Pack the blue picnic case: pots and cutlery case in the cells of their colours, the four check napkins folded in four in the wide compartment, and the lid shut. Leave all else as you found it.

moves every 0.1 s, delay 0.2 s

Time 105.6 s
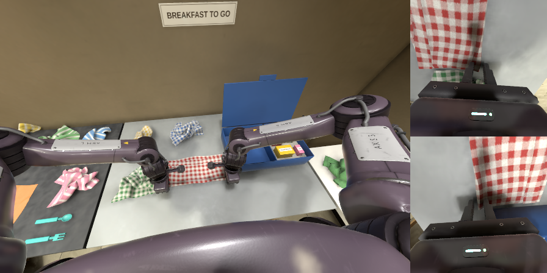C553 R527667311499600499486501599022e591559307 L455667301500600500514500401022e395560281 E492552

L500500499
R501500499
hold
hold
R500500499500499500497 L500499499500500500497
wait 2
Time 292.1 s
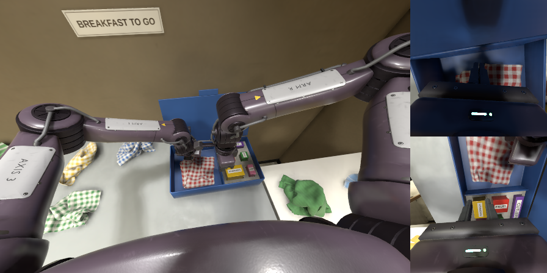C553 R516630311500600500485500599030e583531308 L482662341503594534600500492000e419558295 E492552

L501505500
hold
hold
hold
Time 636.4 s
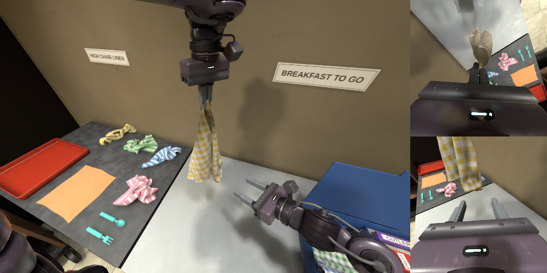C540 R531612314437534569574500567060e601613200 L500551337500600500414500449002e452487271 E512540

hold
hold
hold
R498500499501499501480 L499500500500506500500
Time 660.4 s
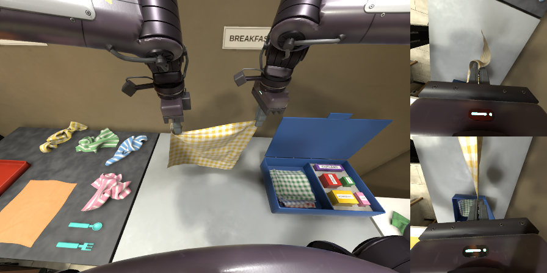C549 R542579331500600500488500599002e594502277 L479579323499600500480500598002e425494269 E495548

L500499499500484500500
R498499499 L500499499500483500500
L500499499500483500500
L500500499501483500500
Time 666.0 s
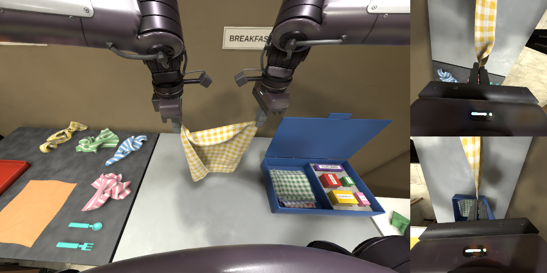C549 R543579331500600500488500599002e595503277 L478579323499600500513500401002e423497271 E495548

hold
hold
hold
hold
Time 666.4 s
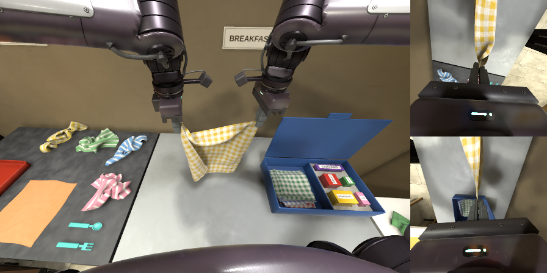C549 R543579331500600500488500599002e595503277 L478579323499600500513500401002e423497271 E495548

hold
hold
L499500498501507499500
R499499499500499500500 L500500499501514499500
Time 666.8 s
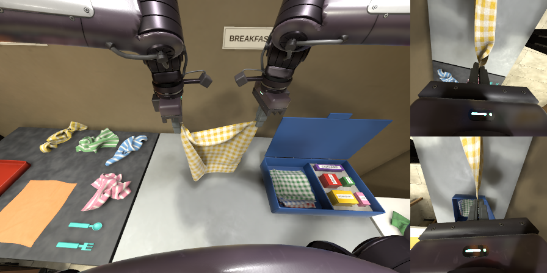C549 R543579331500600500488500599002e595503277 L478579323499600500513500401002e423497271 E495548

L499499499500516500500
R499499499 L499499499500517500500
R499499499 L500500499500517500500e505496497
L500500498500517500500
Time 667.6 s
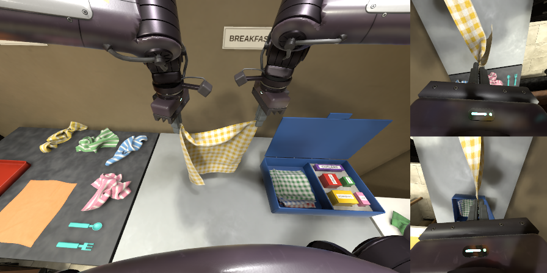C549 R542579331500600500487500599002e595502277 L479579323500600500466500406002e424494269 E495548

R499499499 L499499498501516500500
L500500498500517500500
L500500499500517500500
L500499499500517500500e505496497
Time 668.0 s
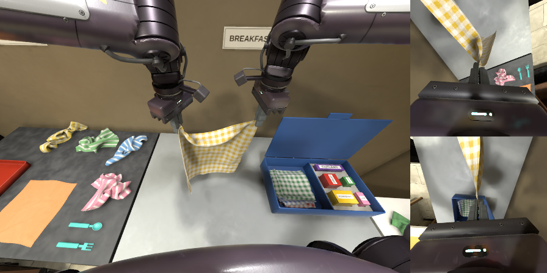C549 R542579331500600500487500599002e595502277 L479579323500600501443501418002e424494268 E495548

L500499499500517500500
L499499499500516500500
L499500498500516499500
L499500498500517500500e499503504
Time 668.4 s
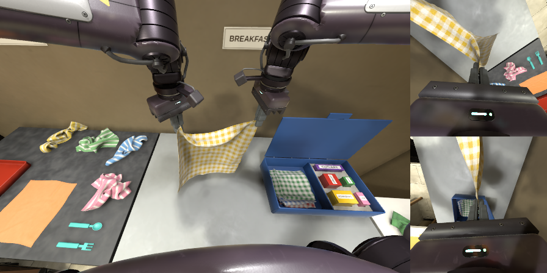C549 R542579331500600500487500599002e595502277 L479579323500600500424500435002e426492266 E495548

L499499499500517500500
L499499499500516500500
L499499499501517500500
L499500498501517500500e501501502
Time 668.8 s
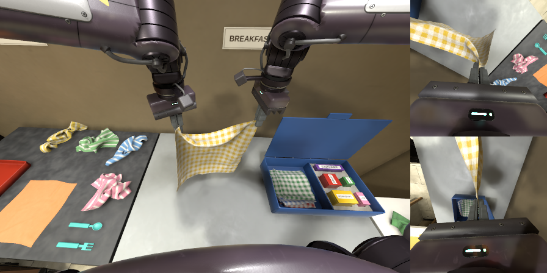C549 R542579331500600500487500599002e595502277 L479579323500600500410500457002e426492266 E495548

L499499498500516500500e499504505
L499499499500516500500
L499500499503517499500
L499500499505517498500
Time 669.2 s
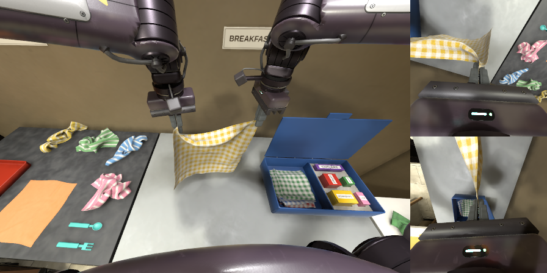C549 R542579331500600500487500599002e595502277 L479579323500600500402500482002e425492266 E495548

L499499498506517498500e489502498
L499499498507516498500e486505500
L499500499507516498500
L499500499506517498500
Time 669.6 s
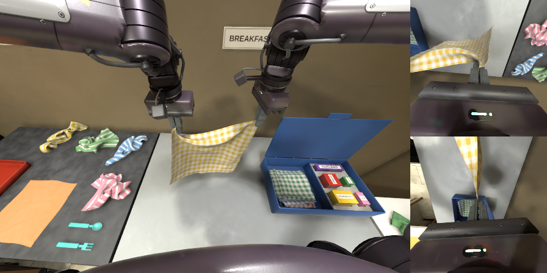C549 R542579331500600500487500599002e595502277 L479579323503600507400503508002e422492264 E495548

L499499499506517499500e487505499
L500499499506515499500e485509503
L500500499503509499500
hold
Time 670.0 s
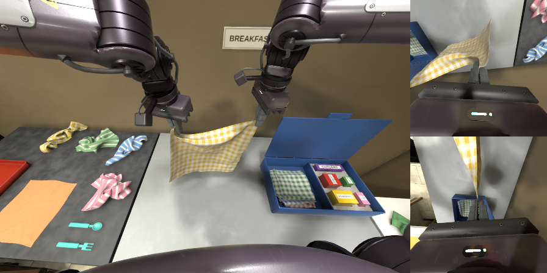C549 R542579331500600500487500599002e595502277 L479579323509598516406503534002e416494263 E495548

hold
hold
hold
L499499498
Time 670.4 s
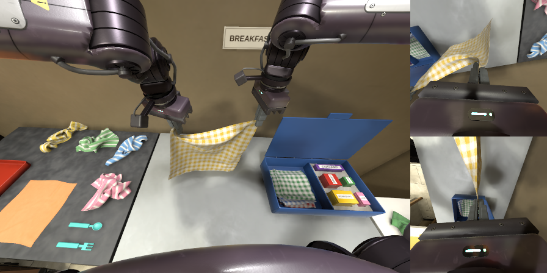C549 R542579331500600500487500599002e595502277 L479579323510598517408503538002e413495263 E495548

hold
L499499498502505499500
L499500499505513499500
L499500499507516498500
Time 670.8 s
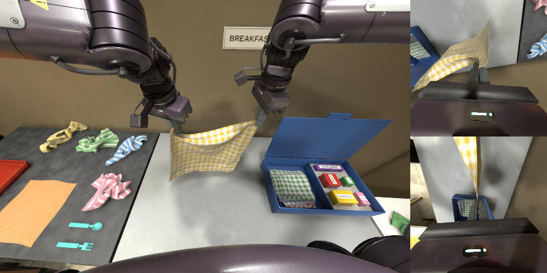C549 R542579331500600500487500599002e595502277 L479579323510598517408503539002e413495263 E495548

L500499498506517498500
L500499498505516497500
L500499499505515495500
L500499500504514493500e477517500
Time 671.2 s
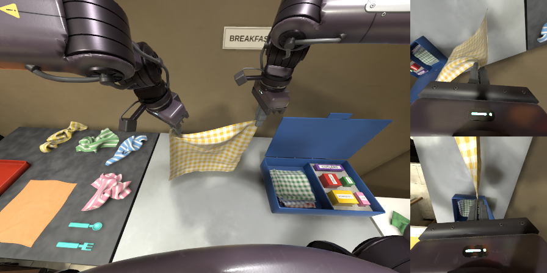C549 R542579331500600500487500599002e595502277 L479579323518596522420501561002e408497260 E495548

L499500500504514493500
L499500499504514494500
R500499499 L500499498503514494500
L500499498503514494500
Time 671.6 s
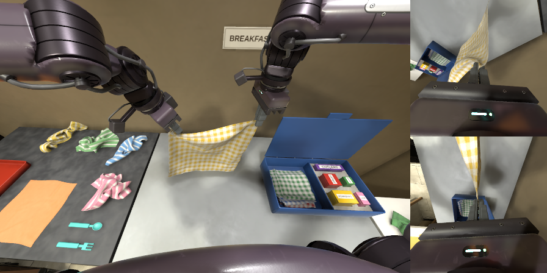C549 R542579331500600500487500599002e595502277 L479579323532592523436503577002e399503259 E495548

L500500499504514494500
L500500499504515493500
L499499499503514493500
L499499498503514494500
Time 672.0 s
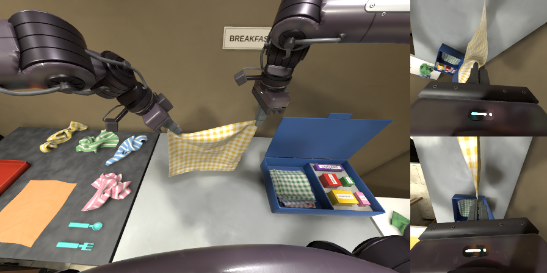C549 R542579332500600500487500599002e595502277 L479579323545587520455503589002e392508257 E495548

L500499498504514494500
R501500498 L500499498504514494500
L499499498504514494500
R501499499 L499499498503510492500e489519502
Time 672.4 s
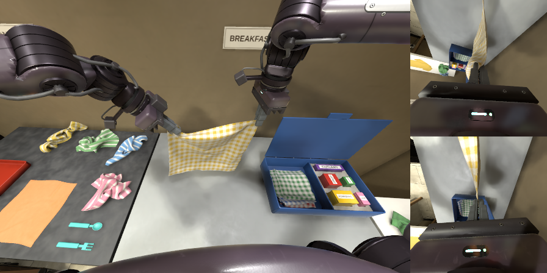C549 R542579332500600500487500599002e595502277 L479579323557581513475502597002e388513256 E495548

R501499499 L500500498502504489500
R501499499 L499500499501501488500
L498499498501500488500
L499499498502500488500
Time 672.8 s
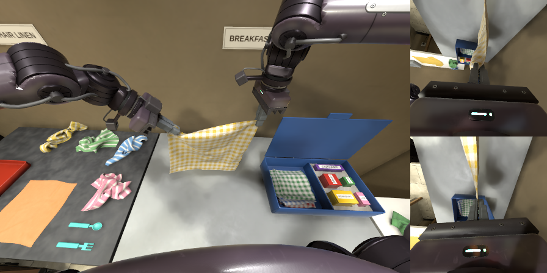C549 R543579332500600500487500599002e595503277 L479579323569572509487500599002e382521255 E495548

R502500499 L499499499502500488500
R502500499 L500499499501500491500
hold
hold
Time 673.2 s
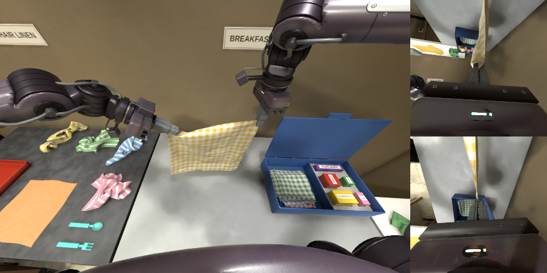C549 R543579332500600500487500599002e595503277 L478579323581558511487500599002e377530251 E495548

hold
L500500498
hold
hold
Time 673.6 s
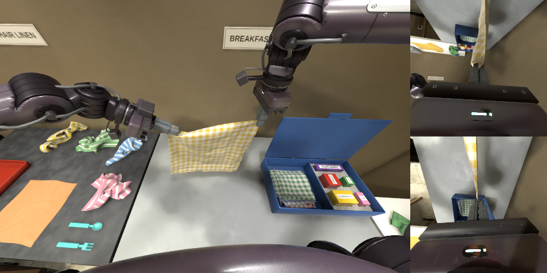C549 R543579332500600500487500599002e595503277 L478579323582557511487500599002e376532250 E495548

hold
hold
L501499499
R502500499 L502499499
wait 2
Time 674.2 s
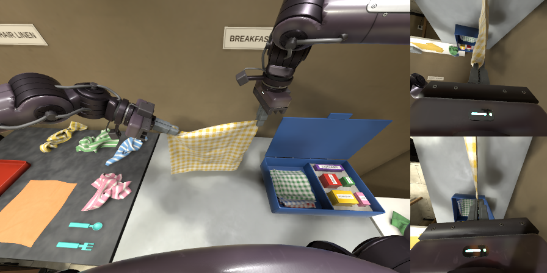C549 R543579332500600500487500599002e595503277 L478579323582557511487500599002e376532250 E495548

hold
hold
R500499507 L499500507501500500500
R499500516502500500500 L498500516
R498501519502500501500 L498501520502500501500
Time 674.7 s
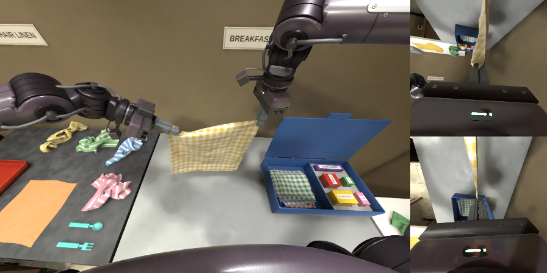C549 R544579332500600500487500599002e596503277 L478579323582557511487499599002e376532250 E495548

R499501519502500501500 L498501519503500501500
R499500518503500500500 L498500518
R499499517503500500500 L497499517502500500500
R498500517503500501500e488499508 L497500517503500501500
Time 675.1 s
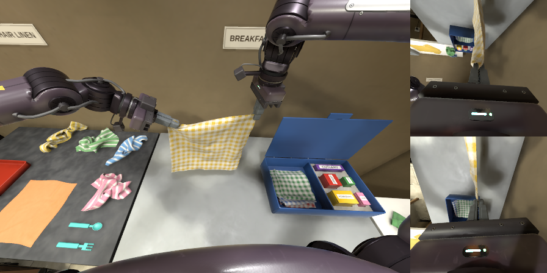C549 R543579341499600503487497599002e592503280 L477580332581557512487497599002e379530254 E495548

R498501518 L497501517503500501500
R498501518503500500500 L497502518503500500500
R499503518504500500500 L498503519503500500500
R499504518504500501500 L498504519503500501500e509496513
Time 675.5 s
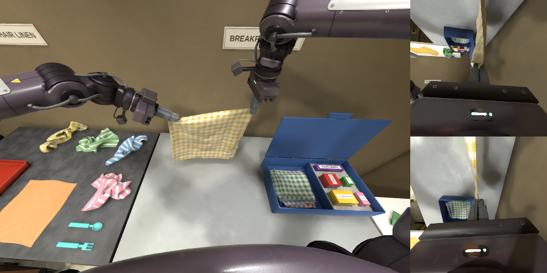C549 R542580350499600506487494599002e588503283 L476580341581557514487493599002e381529260 E495548

R499504519504500501500 L498503518504500501500e510496513
R498504518504500500500 L498503518504499501500
R498504518504500500500 L498504518504499500500
R498505517504500500500 L498505517504500500500
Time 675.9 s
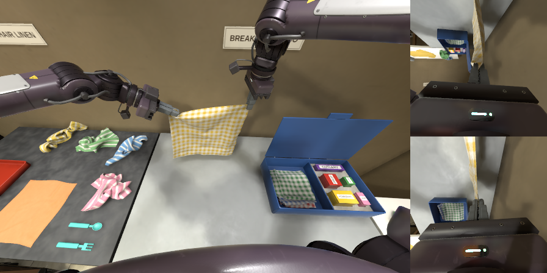C549 R541582358498599512487488598002e585504287 L474582349580557517488488598002e384528264 E495548

R498506515503500501500 L498506515503500501500
R499508509502500501500 L499508509
R500510503 L500510503501500500500
R501511498e502510508 L500511498
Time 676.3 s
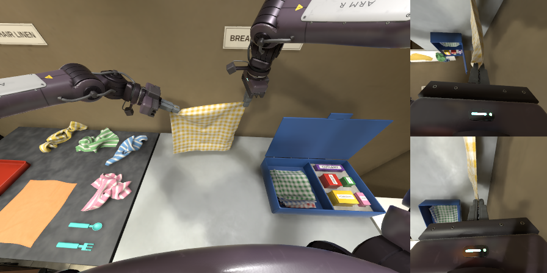C549 R540585366497599516487484598002e583506290 L474585357580557520487483598002e387529269 E495548

R501512494e505511507 L500512494
R502511489e508508502 L501511489
R502510484 L502510484
R503509480 L502509481e492510494
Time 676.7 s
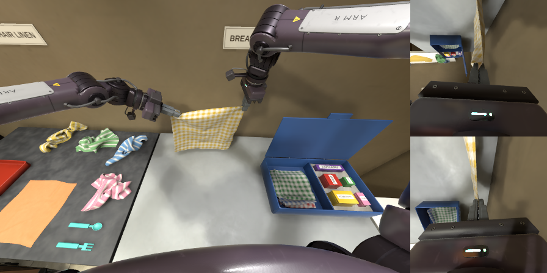C549 R540590365497599517487483598002e585510292 L473590356580557520487483598002e387531270 E495548

R503508478 L503509478
R503508478 L503508478
R503509479 L502508479
R503510479 L502510479
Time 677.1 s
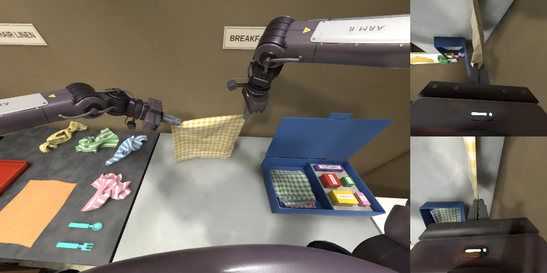C549 R541594357497599517487483598002e591512290 L475595348580557521487483598002e383534266 E495548

R503511479 L503511479
R503512480 L503512480499500500500e493513494
R502514480499500499500 L502514480
R502516481498500499500 L501517481499500500500
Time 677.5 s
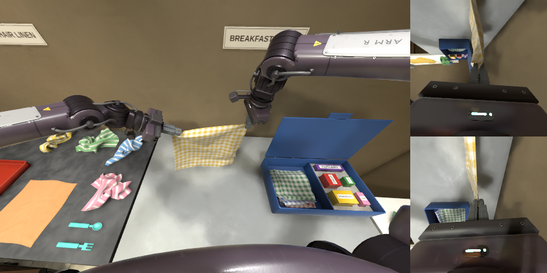C549 R542599348497599517487483598002e597514287 L476600339580557520487483598002e380536262 E495548

R502516483498500500500 L502516483499500500500
R502510489 L502509489
R501503495 L501502496
hold
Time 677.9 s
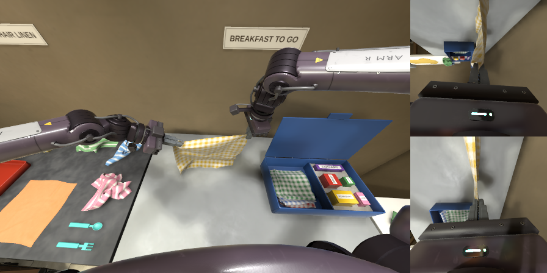C549 R543606341498599514487485598002e601517286 L477607332580557519487485598002e378541259 E495548

hold
hold
hold
L500499499
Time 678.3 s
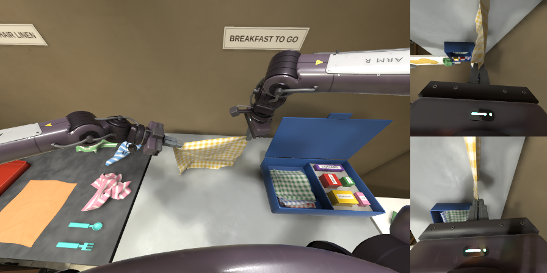C549 R543607340498599514487485598002e601517286 L477607332580557519487485598002e377542258 E495548

L499499499
hold
L500499499
hold
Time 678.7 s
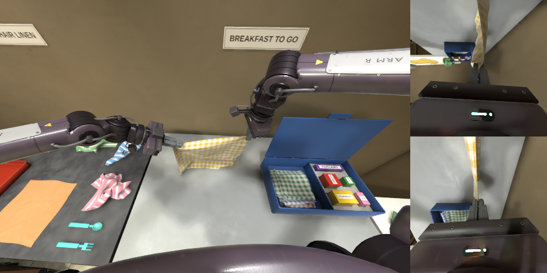C549 R543607340498599514487485598002e601517286 L476607332580557519487485598002e377542258 E495548

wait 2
R502507491 L501507491499500500500
R502515483499500500500 L502515483
R503518480e507513502 L502517480499500500500e496513496
R503517481499500500500e507514502 L502517481499500500500e497513496
R502517481498500500500 L502518481498500500500
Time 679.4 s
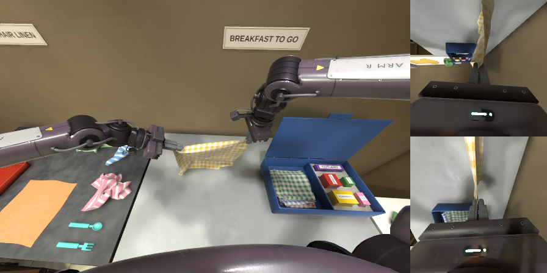C549 R543610337498599514487486598002e603519286 L477610328580557519487486598002e377543257 E495548

R502517481 L502517481
R503517482499500499500 L502517482499501500500
R503517481498500499500 L502517481499501500500
R502517481 L502517481498500500500e498514496
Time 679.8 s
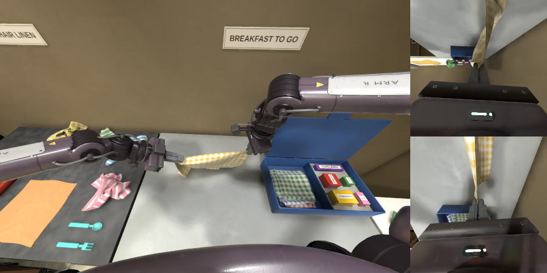C549 R544618329498599512487488598002e606524286 L478618320580557518487488598002e375548255 E495548

R502517481499500500500e508516501 L502517481e498513496
R502517481e508518501 L502517481499500500500
R503517481498500500500 L502517482499500500500
R503517482e504513501 L502517481498500501500
